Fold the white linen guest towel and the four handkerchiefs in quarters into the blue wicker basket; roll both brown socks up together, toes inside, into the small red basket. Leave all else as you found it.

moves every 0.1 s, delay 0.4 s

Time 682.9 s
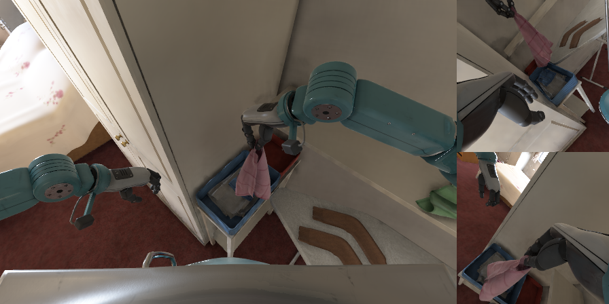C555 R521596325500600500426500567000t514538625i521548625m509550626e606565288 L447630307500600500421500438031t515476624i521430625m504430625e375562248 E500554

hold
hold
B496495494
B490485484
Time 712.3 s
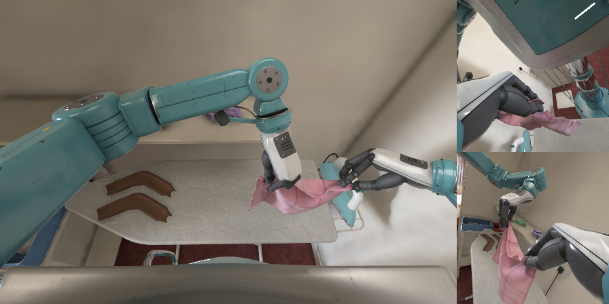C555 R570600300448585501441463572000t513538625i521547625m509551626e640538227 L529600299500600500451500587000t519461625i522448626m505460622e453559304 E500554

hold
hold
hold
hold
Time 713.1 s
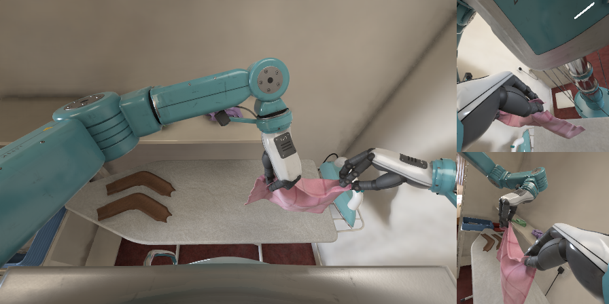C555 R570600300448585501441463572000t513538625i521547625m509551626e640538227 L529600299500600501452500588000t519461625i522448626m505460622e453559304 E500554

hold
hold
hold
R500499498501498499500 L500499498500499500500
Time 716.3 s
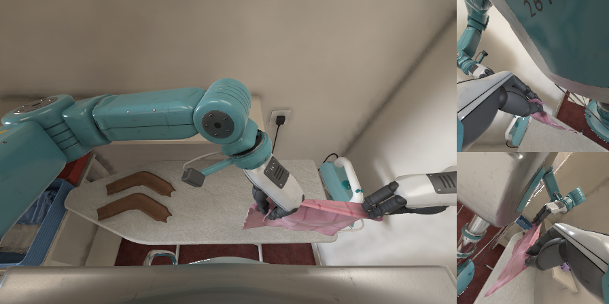C555 R574594282475597503404475510000t512538625i521547625m509551626e639536219 L524594282500600499413501549000t518461625i522448626m504458623e434560303 E500554

R501525500e500515503 L499525501e499526498
R501522500e500516502 L499522501e499524499
R501520501e500517501 L499519501e499522500
R501520501e500518501 L499520500e499523500
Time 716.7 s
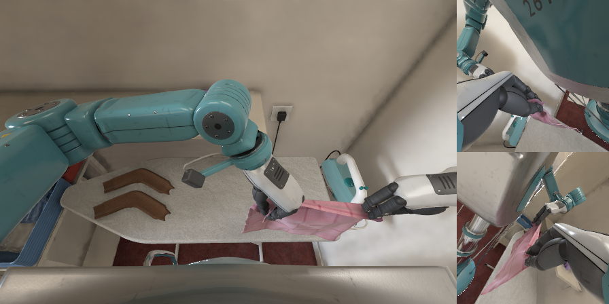C555 R574594281475597503404475510000t512538625i521547625m509551626e639534220 L524594282500600499413501549000t518461625i522448626m504458623e435561303 E500554

R501521500e500518501 L499521500e499524500
R501522500e500518501 L499521500e499524500
R501522500e500518501 L499522501e499524500
R501522501e500518501 L499522501e499524500
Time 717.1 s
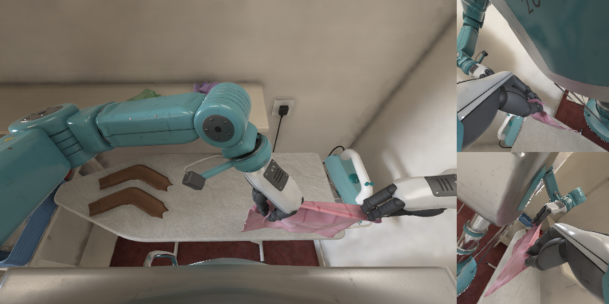C555 R574595281475597503404475510000t512538625i521547625m509551626e639531221 L524595282500600499413501549000t518461625i522448626m504458623e435562302 E500554

R501521501e500518501 L499521501e499523500
R501519500e500517501 L499519501e499521501
R502520500e500517501 L499520501e499522501
R502520500e500518501 L499520500e500522501
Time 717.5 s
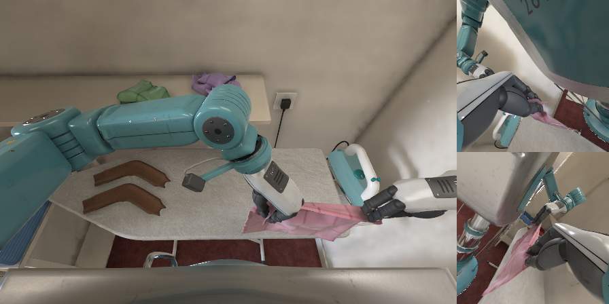C555 R574595280475597503404475510000t512538625i521547625m509551626e639531221 L524595281501600499413501549000t518461625i522448626m504458623e435564301 E500554

R501520501e500518501 L499520500e500522501
R501521501e500517501 L499520501e499522501
R501520500e499517501 L499518501e500522501
R501519500e499516500 L499518501e500521502
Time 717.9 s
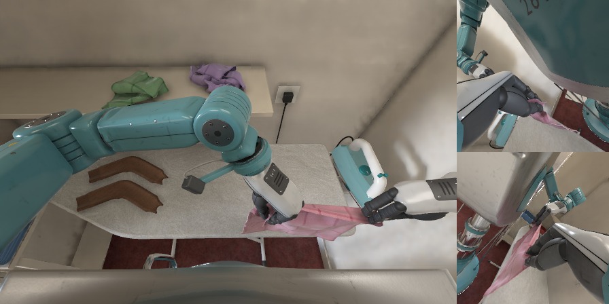C555 R574595280475597502404475510000t512538625i521547625m509551626e639529220 L524595280500600499413501549000t518461625i522448626m504458623e435564301 E500554

R502521500e499517501 L499521500e499523502
R502522501e499518502 L499522500e500524501
R501520501e499517501 L499519500e500522502
R501519500e499516501 L499519501e500522502
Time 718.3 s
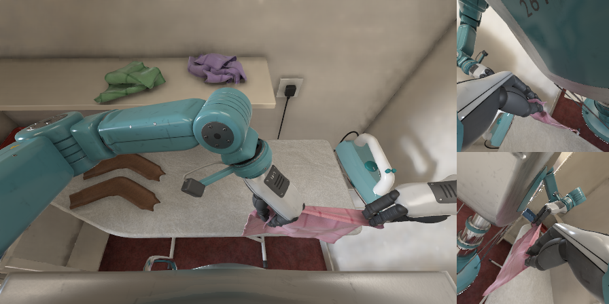C555 R574595278475597502404475510000t512538625i521547625m509551626e639529219 L524595279500600499413501549000t518461625i522448626m504458623e436566300 E500554

R501518500e499516500 L499518501e500522502
R501515500e499515499 L499514500e501519503
R501510500e499510499 L499509500e501514503
Le500507502
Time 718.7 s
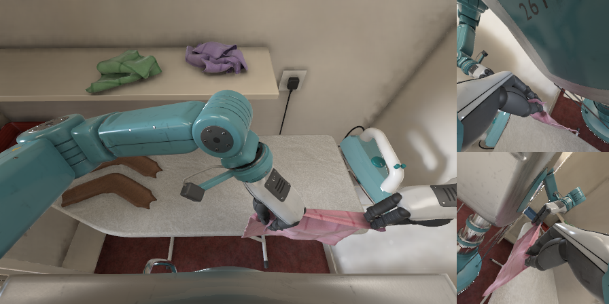C555 R574595277475597503404475510000t512538625i521547625m509551626e638526218 L524595277500600499413501549000t518461625i522448626m504458623e436566299 E500554

hold
hold
hold
hold
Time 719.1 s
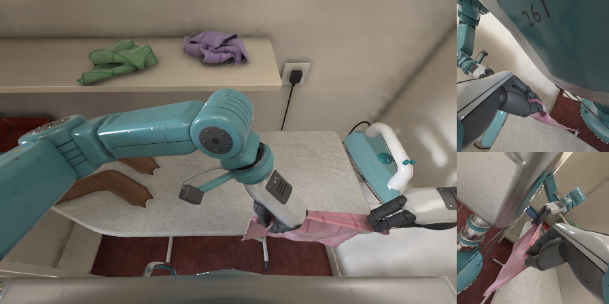C555 R574593275475597503404475510000t512538625i521547625m509551626e638525216 L524593276500600499413501549000t518461625i522448626m504458623e437567299 E500554

R502503504500500500500 L499503504
R501506508 L499506508501499500500
R501509513501500499500 L500508513
R501511516 L500510516501499500500
R501513519501499500500 L500513519501498500500
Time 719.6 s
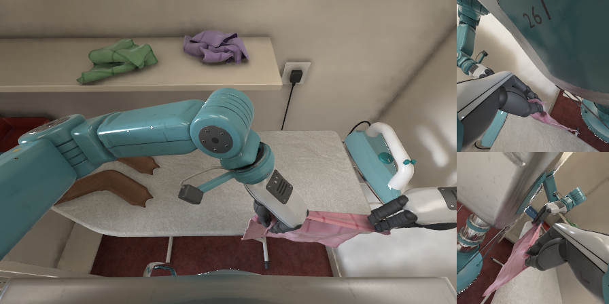C555 R574593275475597503404475510000t512538625i521547625m509551626e638525216 L524593276500600499413501549000t518461625i522448626m504458623e437567299 E500554

R501515522501499500500 L500515522502498500500
R501516523501499499500 L500516523502498500500
R501517523502500499500 L500517523502498500500
R501517522502500500500 L500517523502497500500
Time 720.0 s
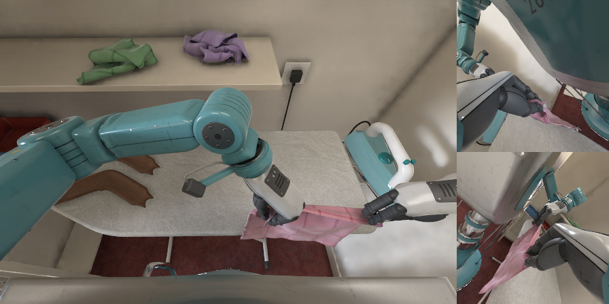C555 R574595279475597503404475509000t512538625i521547625m509551626e639528222 L524595280500600500412500548000t518461625i522448626m504458623e436568299 E500554

R501517521502500500500 L500517522503496500500
R501518521503500499500 L499518521503496500500
R501520521503500499500 L499519521503495500500
R501520520503500500500 L500520521503494499500
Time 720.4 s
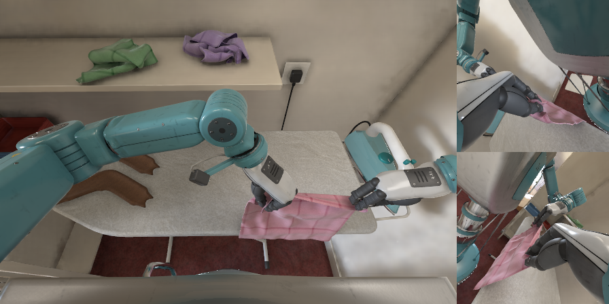C555 R574602288475597504403475506000t512538625i521547625m509551626e640534232 L524602289500600502411499545000t518461625i522448626m504458623e435569298 E500554

R501520520503500500500 L500520521503494499500
R501519521503500499500 L499518521503495500500
R501517522502500499500 L499516522504495500500
R501514523503500499500 L500514523504494499500
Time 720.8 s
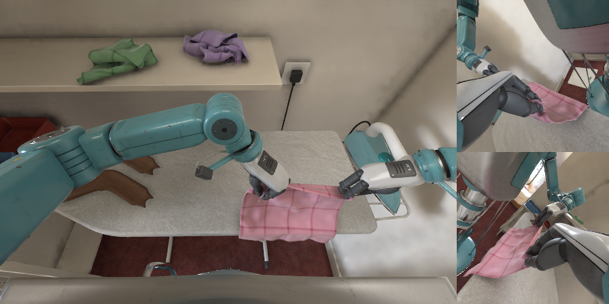C555 R574610299475597508403475504000t512538625i521547625m509551626e639540240 L525610299500600506408498539000t518461625i522448626m504458623e434571297 E500554

R501512523 L500512524503493499500
R501510522503501500500 L500509522503493499500
R501507520503501500500 L500507520503494499500
R501505515 L499505516502495499500
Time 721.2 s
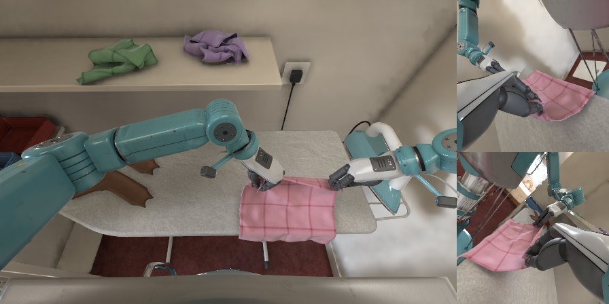C555 R574617308475596511403475502000t512538625i521547625m509551626e637546248 L525617308500599510405497531000t518461625i522448626m504458623e434574296 E500554

R501503511501500499500 L499503512502497500500
R501502506 L499501507501498500500
hold
R501501501
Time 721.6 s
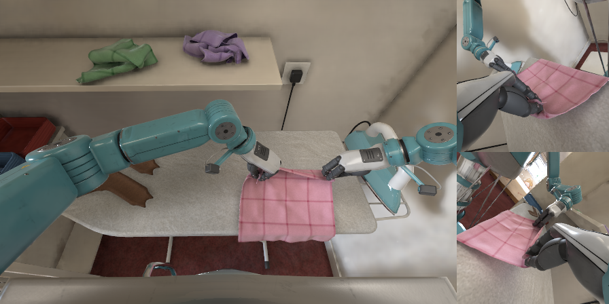C555 R574621317475596515403475501000t512538625i521547625m509551626e635551254 L525621317500599514402497522000t518461625i522448626m504458623e435575295 E500554

hold
hold
L499501501
hold
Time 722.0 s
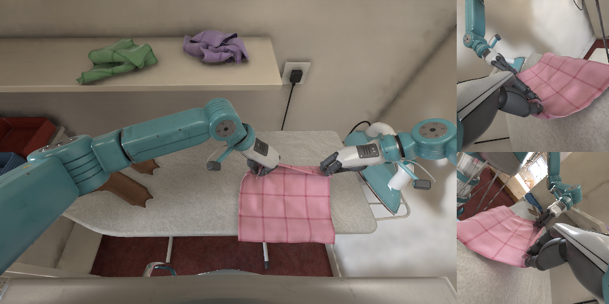C555 R574622320475596516403475501000t512538625i521547625m509551626e634552256 L526622321500599515402497519000t518461625i522448626m504458623e436575295 E500554

R501501500500501500500
hold
hold
R501501497 L498501497500502500500
R501501493499500500500 L497501494500503500500
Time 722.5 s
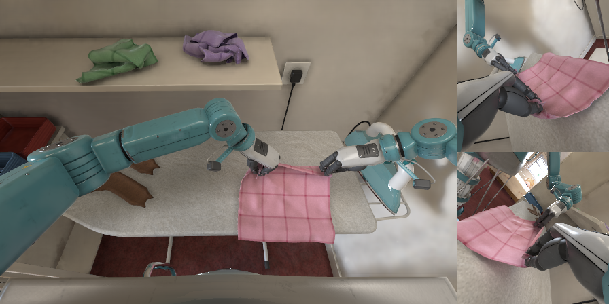C555 R574622320476596516403475501000t512538625i521547625m509551626e634552256 L526622321500599516402497518000t518461625i522448626m504458623e436575295 E500554

R500501488499499500500 L497500489499505501500
R500501485498499500500 L496500486498507501500
R500501481497499500500 L495501483498508501500
R500501479497498501500 L495501480497509501500
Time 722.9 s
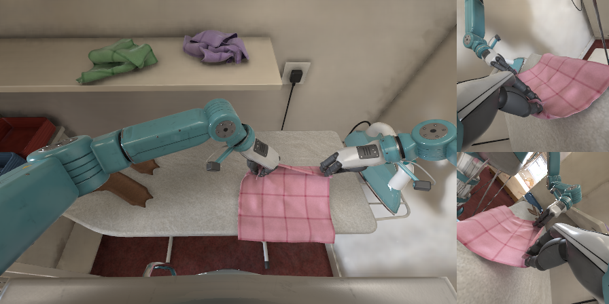C555 R574622319475596516403475501000t512538625i521547625m509551626e634552256 L526622320501599516402498520000t518461625i522448626m504458623e436575295 E500554

R500501478497498501500 L495501479497510501500
R500502478497498500500 L495502480497509501500
R501504478497499500500 L496503480498509501500
R501506478497499501500 L495505480498509501500
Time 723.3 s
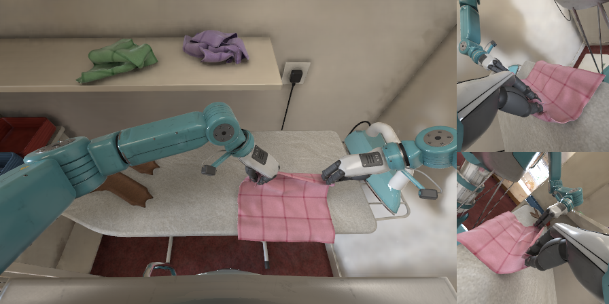C555 R573622312475596513403474499000t512538625i521547625m509551626e635550253 L524622313501599513405497530000t518461625i522448626m504458623e434575294 E500554

R500509478497498501500 L495508480497509501500
R500511479497498500500 L495511481497509501500
R500512480497499500500 L496512481498510501500
R501512481497499500500 L496512481498510501500
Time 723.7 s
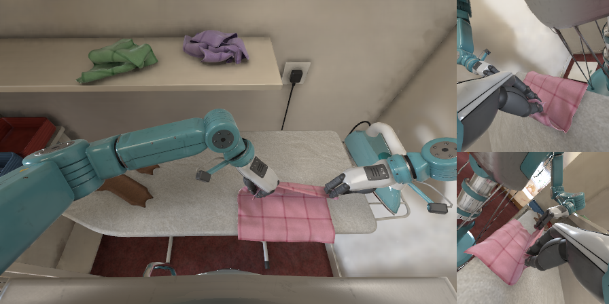C555 R573622304473596509404473498000t512538625i521547625m509551626e637548248 L523622305501600510409497542000t518461625i522448626m504458623e433576294 E500554

R501513481497498500500 L496512482497509501500e500503498
R500514482498498501500 L496513483497508501500
R500516483498499501500 L496515484498508500500
R500517483497499500500 L496516484498508500500
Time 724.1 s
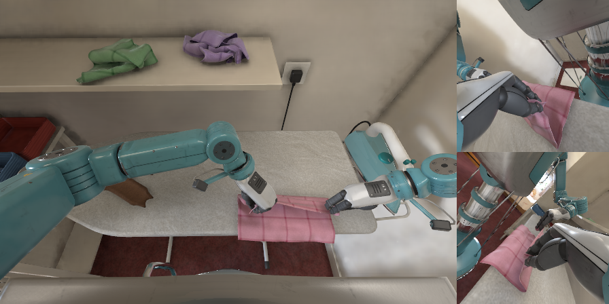C555 R572627294472596504404472496000t512538625i521547625m509551626e638548245 L521627295501600506417498555000t518461625i522448626m504458623e433578292 E500554

R501516486 L497515487498506501500
R501515490499499500500e499502503 L497514491499505501500
R501513493 L498512494
R502509496499500499500 L498508496499502500500
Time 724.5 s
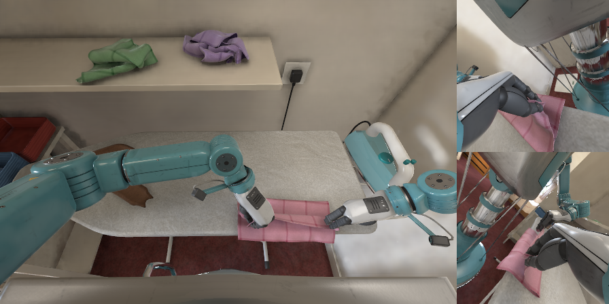C555 R572633286470596501405471494000t512538625i521547625m509551626e638549244 L520633288501600502424499565000t518461625i522448626m504458623e434580291 E500554

R502506497 L498504498
hold
hold
hold
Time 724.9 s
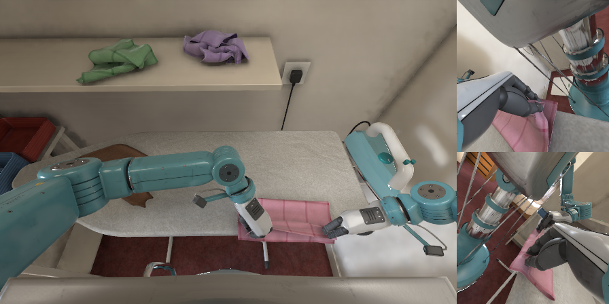C555 R571638282470595499405470493000t512538625i521547625m509551626e637551245 L520638284500600501428499569000t518461625i522448626m504458623e435583289 E500554

R502502499 L499502499
L500502498
R501503499 L500502498
R501503499 L500502497
hold
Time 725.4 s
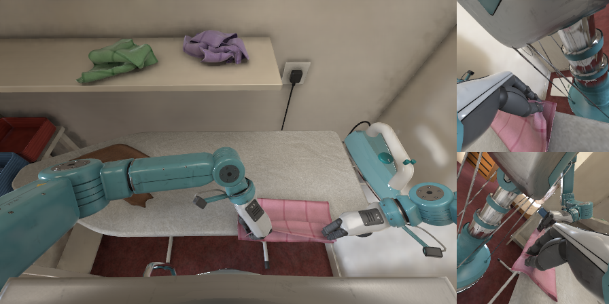C555 R571639282470596498405470493000t512538625i521547625m509551626e637551245 L519639284500600500428500569000t518461625i522448626m504458623e436583289 E500554

hold
L499501500
hold
Rt506533484i497480489 Lt501466484m501505497
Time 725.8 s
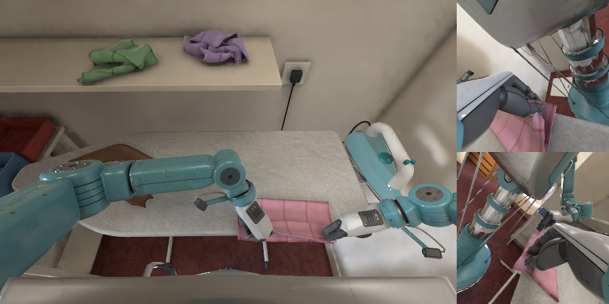C555 R571640281471596498405471493000t512538625i521547625m509551626e637551245 L520639283500600500428500569000t518461625i522448626m504458623e436584289 E500554

Rt505524489i499489494m496493495 Lt500476489i498515493m500499499
Rt504505497i500506501m495507500 L499501500501500500500t498495496i499500498m500488501
Rt502492500i499515501m497511500 Lt497509499i499489499m499479503
Rt502487501i496519502m498513500 Lt496512500i498487500m500482502
Rt502485501i497516499m499510499 Lt497514501i498488499m501484501
Rt500493500i499506499m500504499 Lt499507500i499495500m501494500
Rt500499500i500500499 Lt500502500i499500500m500498500
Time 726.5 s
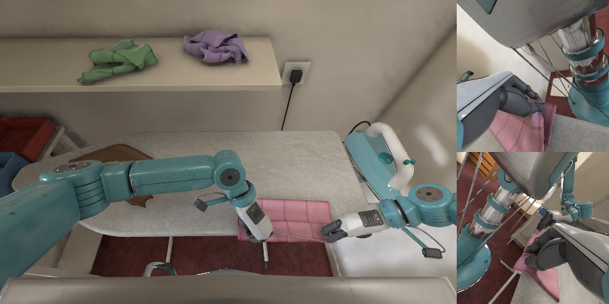C555 R572640281471596498405471493000t514541624i525549625m506553626e637551245 L520640282500600501428499569000t519460625i524447626m504454623e436584288 E500554

Lt500499500m500501500
hold
Lm500501500
hold
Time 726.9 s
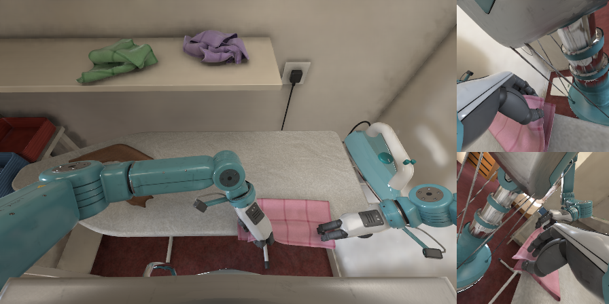C555 R572640281471596498405471494022t516528624i521566625m504565625e637551245 L520640283500600501428499569022t515471624i521434625m504435625e435584288 E500554

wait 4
R503497499 L500497497
R505494499 L500493494499500500500
R507490500500500501500 L499490493499499500500
R509487500500502501500 L498487493499498500500
R510484499500505502500 L497482495499493500500
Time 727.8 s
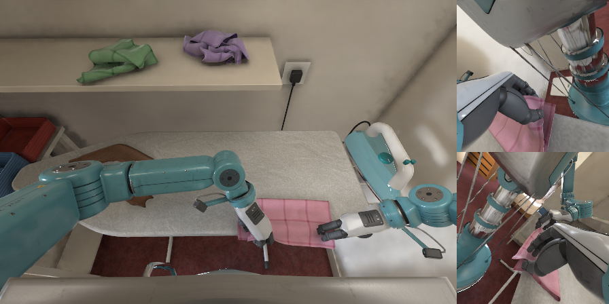C555 R572640281471596498405471494021t515529624i521565625m504565625e637551245 L520640283500600501428499569021t515471624i521435626m504435625e435584288 E500554

R509482498500508503500 L497479497500488500500
R506482498500510503500 L495479499500486500500
R504484498500511503500 L494481500500486500500
R502487497500511503500 L493484502500486500500
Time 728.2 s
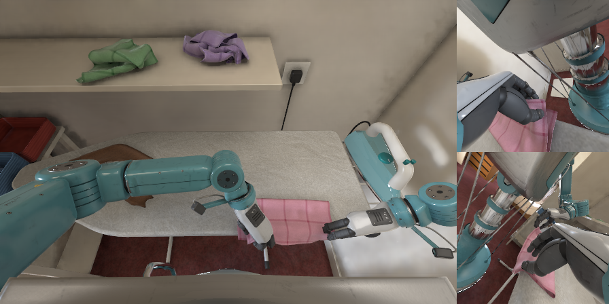C555 R574637281470595498405470494021t515529624i521565625m504565625e638548243 L519636280500600500427500569021t515471624i521435626m504435625e434583289 E500554

R501489497500510502500 L492487504500486500500
R500490498500509502500 L491489506500487500500
R499491498500509502500 L490489510500487500500
R498493498501508501500 L490491512500488500500
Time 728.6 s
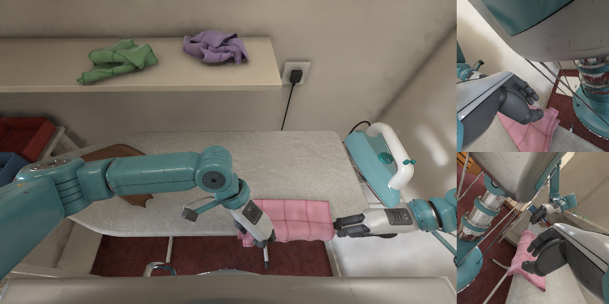C555 R577628280466594503406466508021t515529624i521565625m504565625e640541236 L517627279500600500415500553021t515471624i521435626m504435625e428582289 E500554

R498495498501507501500 L491494512500489500500
R497495498500507501500 L492495512500490500500
R496496498500507501500 L491496514500490500500
R495497498500507502500 L491496515500490500500
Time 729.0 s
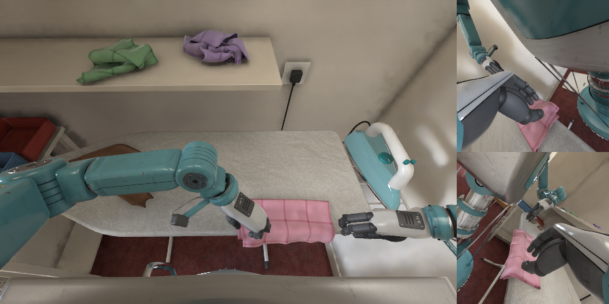C555 R577623280464593508410463522021t515529624i521565625m504565625e640536232 L513621282500600500406500534021t515471624i521435626m504435625e421580287 E500554

R496498499501505501500 L493498512500492500500
R497499499501503501500 L495499508500495500500
hold
R499500500
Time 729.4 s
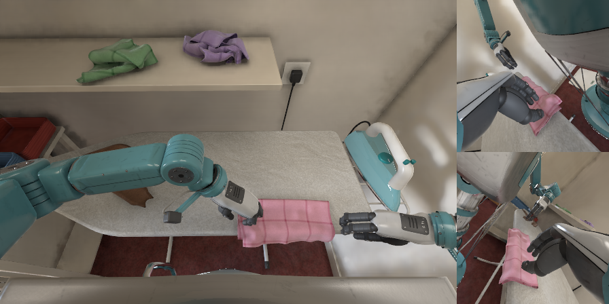C555 R576622279464593512412462530021t515529624i521565625m504565625e640535226 L510619287500600500402500521021t515471624i521435626m504435625e416579286 E500554

hold
hold
hold
Re499504495 Le499500500
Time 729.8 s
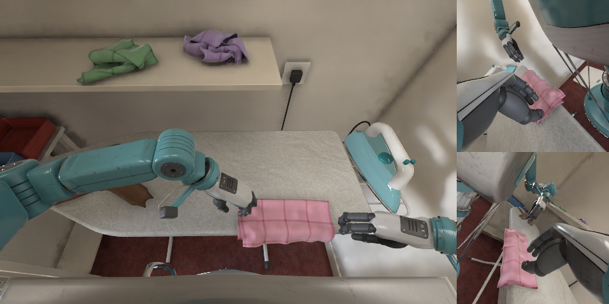C555 R575621279464592516415460536021t515529624i521565625m504565625e639536222 L507618291500600500401500510021t515471624i521435626m504435625e413579285 E500554

Re498506491
Re498507490 Le500502500
Re498508490 Le499497500
Re498507490
Re497510489
